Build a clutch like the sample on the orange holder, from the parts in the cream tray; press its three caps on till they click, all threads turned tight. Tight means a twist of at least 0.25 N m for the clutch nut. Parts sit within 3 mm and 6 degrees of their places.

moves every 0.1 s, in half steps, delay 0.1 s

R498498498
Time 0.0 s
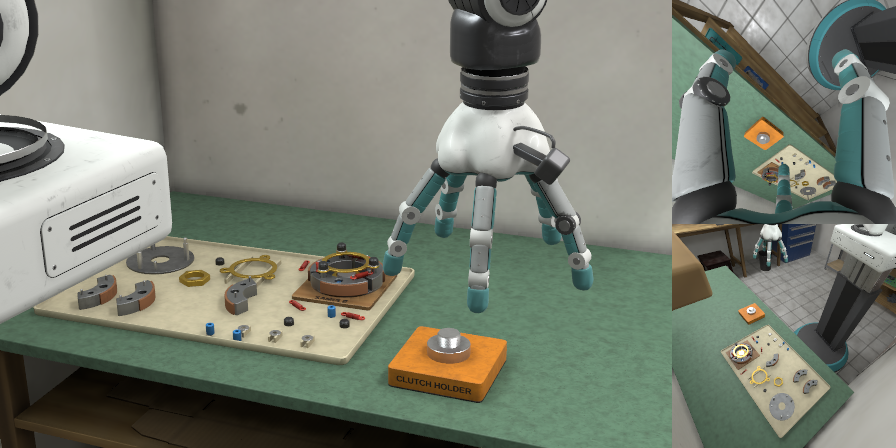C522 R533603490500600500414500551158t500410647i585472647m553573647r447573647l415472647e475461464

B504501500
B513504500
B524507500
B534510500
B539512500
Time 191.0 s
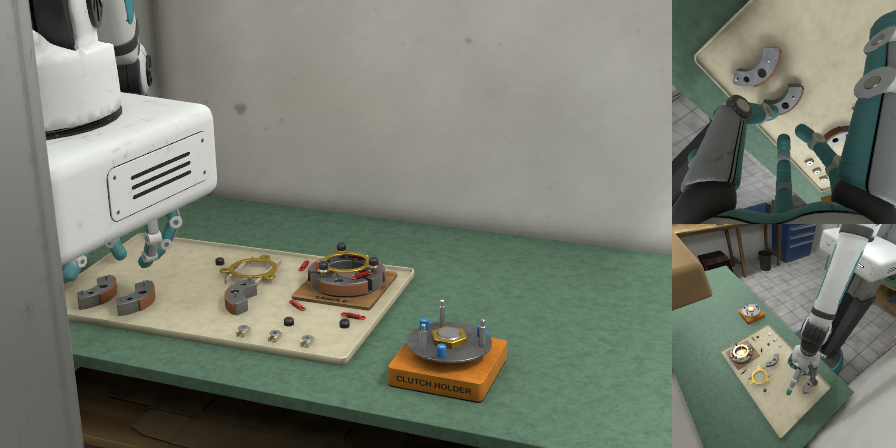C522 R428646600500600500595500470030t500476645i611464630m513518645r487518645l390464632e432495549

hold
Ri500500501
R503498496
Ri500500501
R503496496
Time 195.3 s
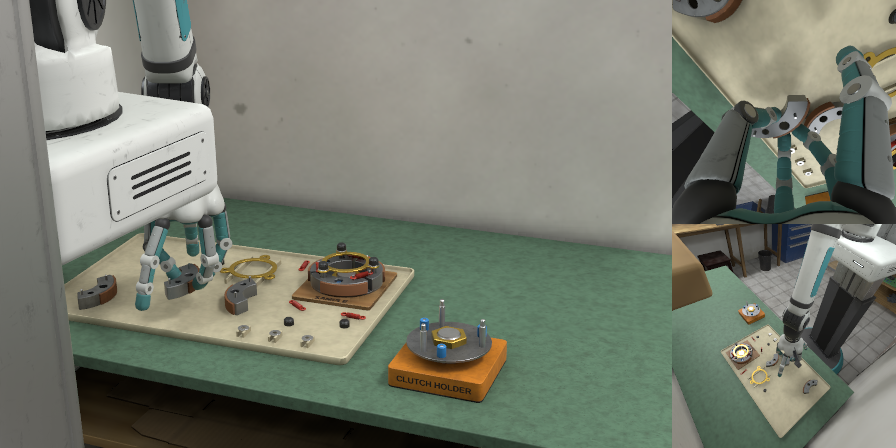C522 R450651591500600500598500479020t500481646i589471645m510515646r490515646l410471645e446495549

R592478457500488500500
R592480457500488500500t500519488m494485491r507486492
R594480457500488500500
R594482457498488498500
R592482455498488498500
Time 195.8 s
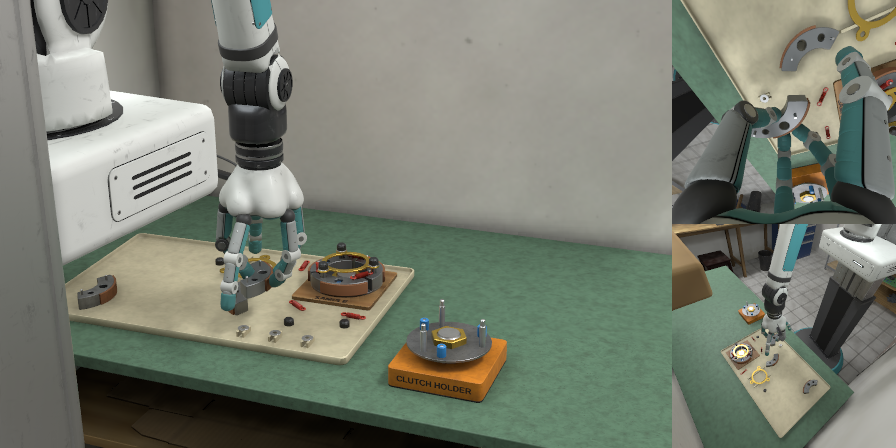C522 R476645580499600500600501490020t500482646i589471646m510515646r490515646l411471645e463489541

R592482457500488500500
R594484457500488500500
R596486458500488498500m494484491r506485492
R594486457500488498500
R594486457500488500500
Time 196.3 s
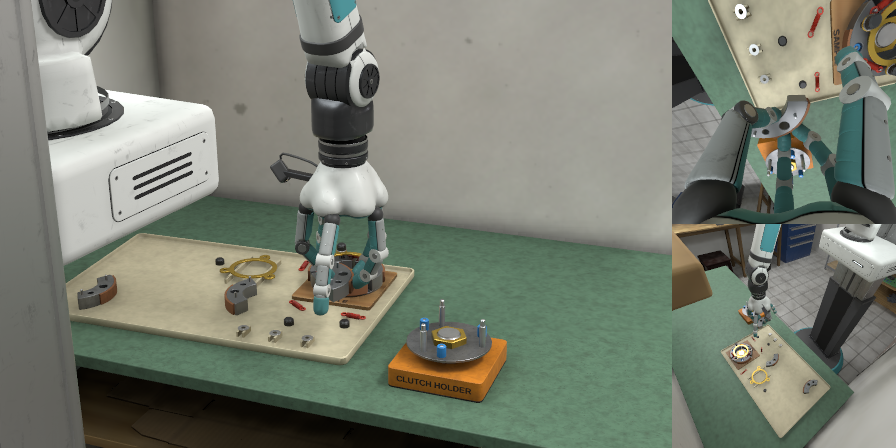C522 R502642569500600500600500502020t500481646i589471646m510515646r490515646l411471645e478487532

R594486457500488500500
R594488455498488500500
R590490459500488498500
R579492462500490498500
R565496470498492500500
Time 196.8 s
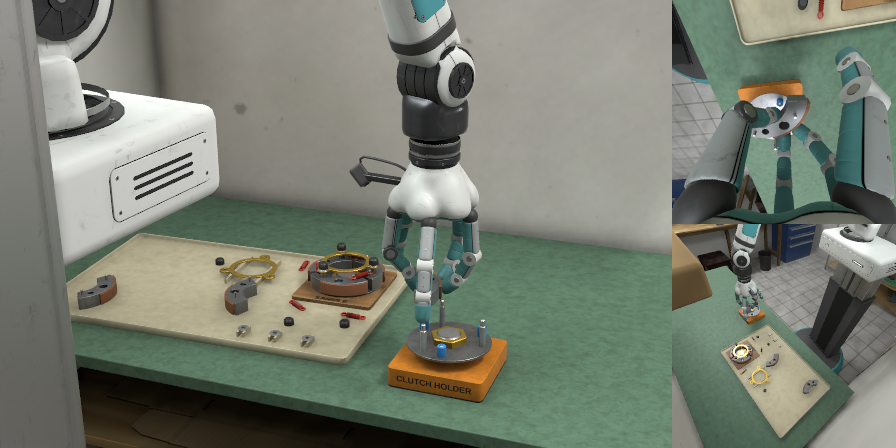C522 R528639557499600500599500514020t500481646i589471646m510515646r489515646l411471645e492488522

R551500477498494500500
R534500484500496498500
R516502491
R505500497
hold
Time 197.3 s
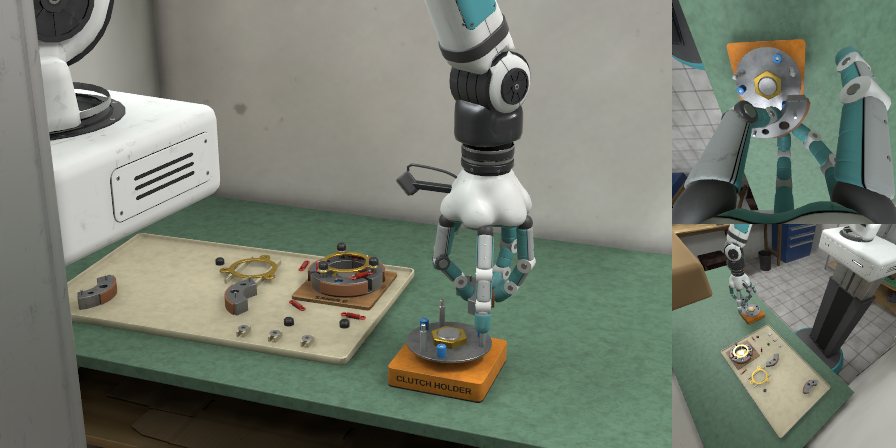C522 R541639552500600500598500519020t500481646i589471646m510515646r489515646l411471645e497491518

Rm495484491r505485492
hold
R498498498
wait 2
R496498499
hold
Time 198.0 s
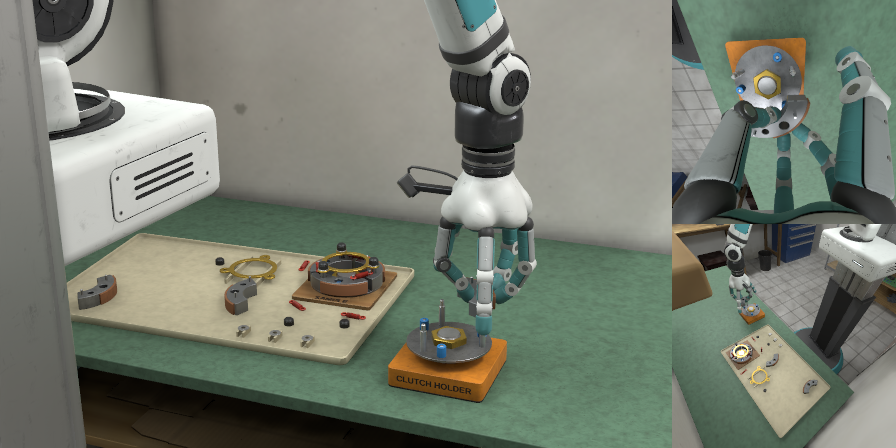C522 R541640552500600500598500519020t500481646i589471646m511515646r489515646l411471645e498491518

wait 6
Rt500520488m496484492r504485492
R500500498
R502506498
R502510498500502500500
R500510498
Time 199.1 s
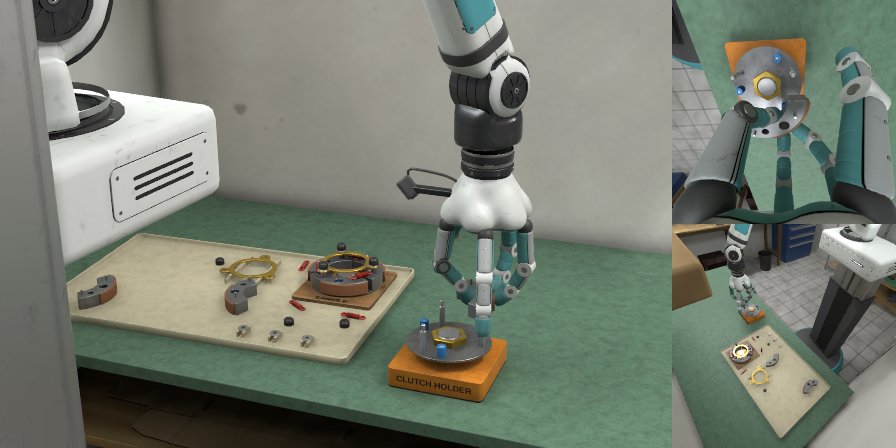C522 R541641552500600500598500519020t500481646i589471646m511514646r489514646l411471645e498492518

R500508498
R500506498
hold
R498500500
hold
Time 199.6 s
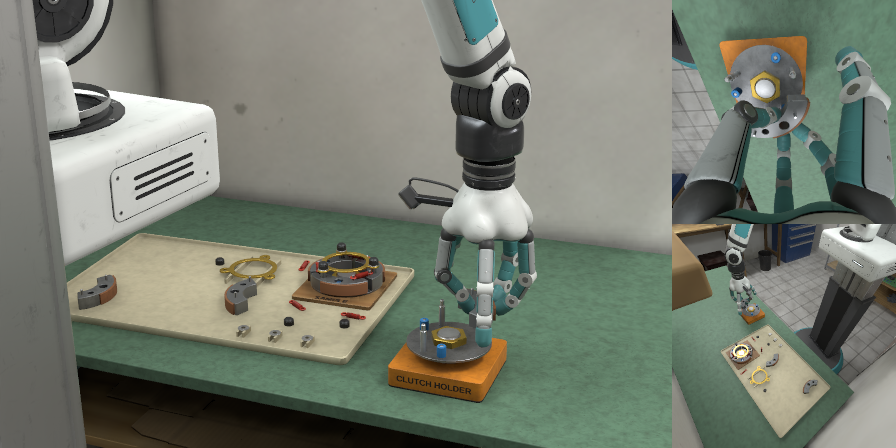C522 R541643552500600500598500518020t500481646i589471646m511514646r489514646l411471645e499494519

hold
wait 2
R498504498
R498510498
R500516498
R498518498
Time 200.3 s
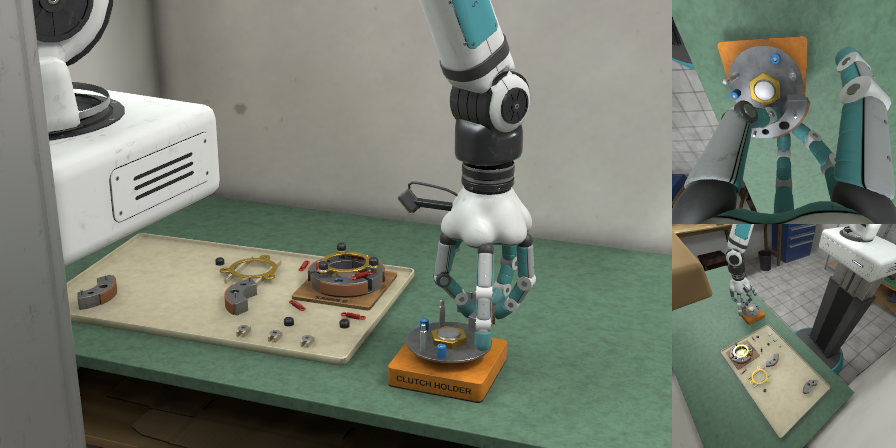C522 R541645552500600500598500518020t500481646i589471646m511514646r489514646l411471645e499495519

R498514498
R498506498
hold
hold
Rt500520487m497484491r503485492
R500498500
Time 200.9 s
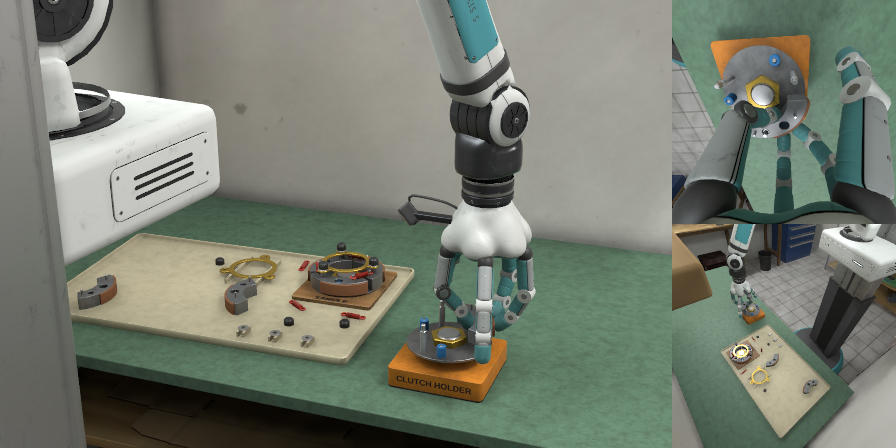C522 R541649552500600500598500518020t500481646i589471646m511514646r489514646l411471645e500498520

R500504500
R498506498
R498504498
hold
R498500500
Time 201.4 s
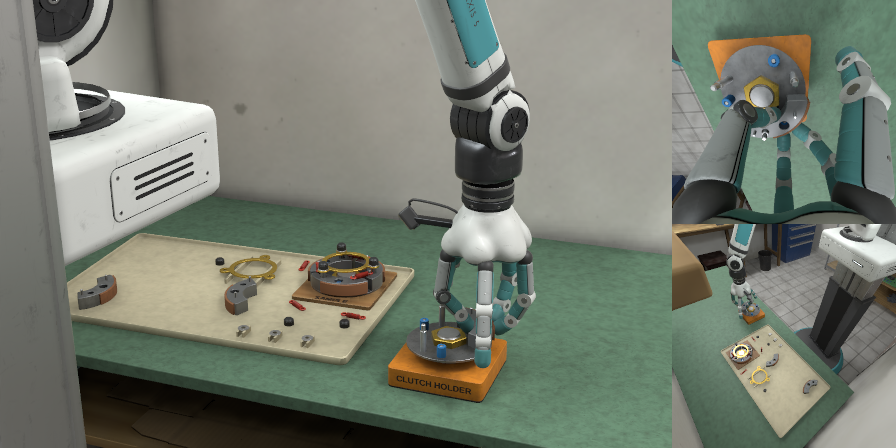C522 R541650552500600500598500518020t500481646i589471646m511514646r489514646l411471645e501499520

hold
hold
R498496498
R498498498t500518490m495488494r502488494
Rt500508496m499494498r501495498
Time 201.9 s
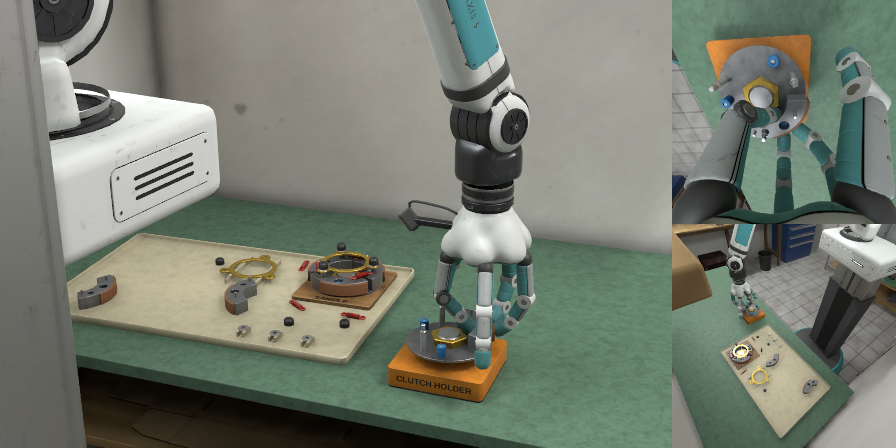C522 R541650552500600500598500518020t500481646i589471646m511514646r489514646l411471645e501499520

Rt500499500m501500500r499500500
hold
Rt500499500m501500500r499500500
Rm501500499r499500499
Rt500497500m502501499r499501499
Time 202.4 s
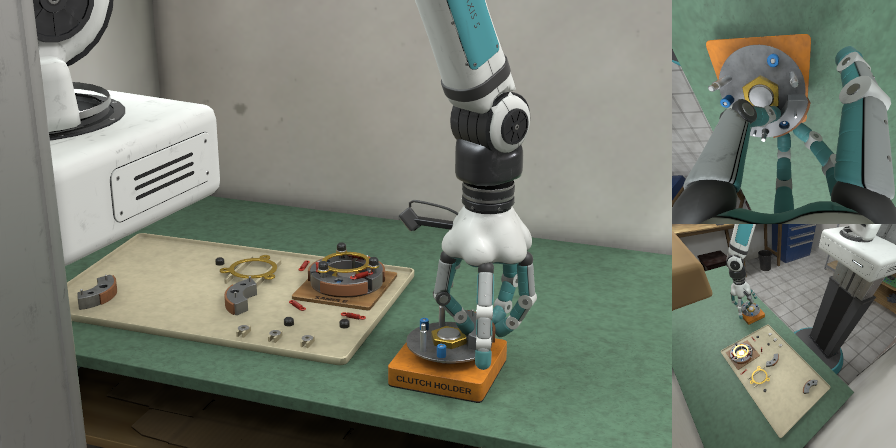C522 R541651552500600500598500518024t500480646i589471646m512516647r488516647l411471645e501499520

Rt500496500m502501499r498502499
Rt500495500m502501499
Rt500495501r499501500
Rt500495501
hold
Rt500495502m500500501
hold
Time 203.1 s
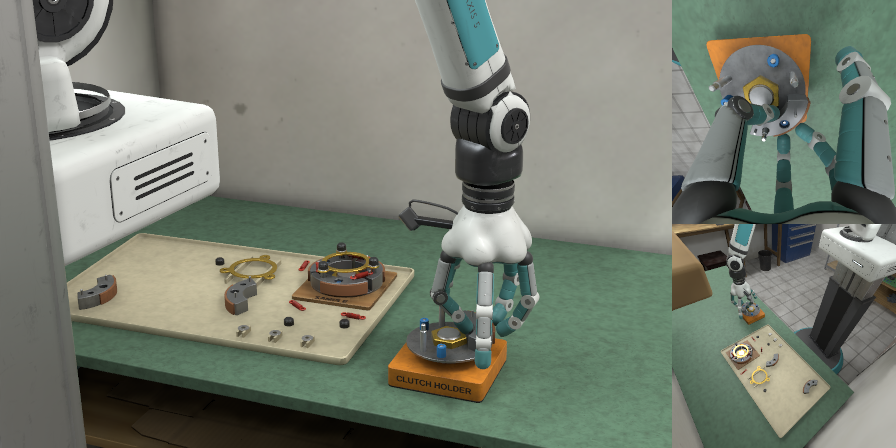C522 R541650552500600500598500518029t500477645i589471646m514518646r486518646l411471645e501499520

hold
R498484498t500494503m500501500
R494470499t500493503
R480462508500502500500t500499501i508497496r499502501l492497496
R458464516500506500500t500502499i513496492m501502500l487496492
R435472528500508500500t500503499i517495489l487496492
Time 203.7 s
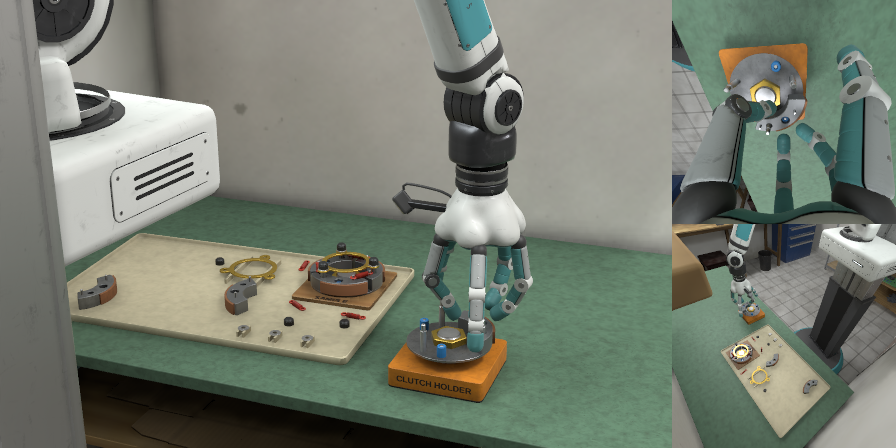C522 R538644553500600500599500517034t500472647i592470644m514519646r486519646l407470643e499495520

R418480535500508500500i515495490l487496491
R407486537500510500500i510497492
R403490538500512500500i507497494l493498495
R402492540502512500500l494498496
R402494540502510502500i504499497l495498496
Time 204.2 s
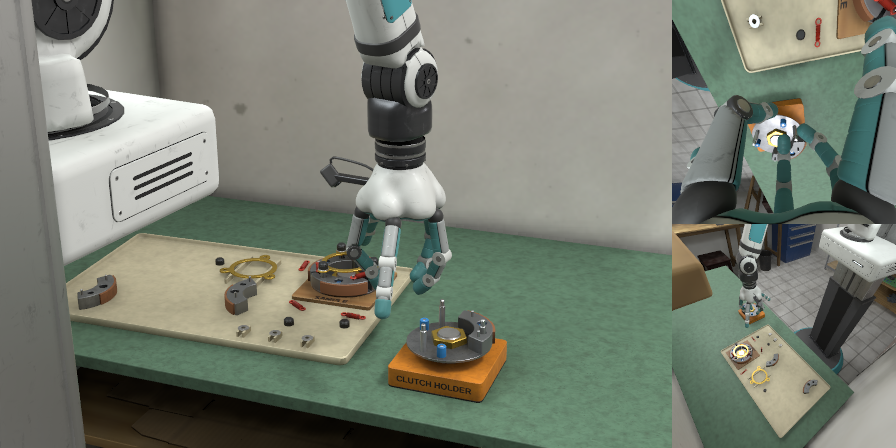C522 R514640563501600500600499507034t500474647i610464631m515520646r486520647l391465633e486487527

R402496540500510502500
R402498540500512500500l499500499
R401500540500512500500
R402498540502510502500
R402500540502510502500
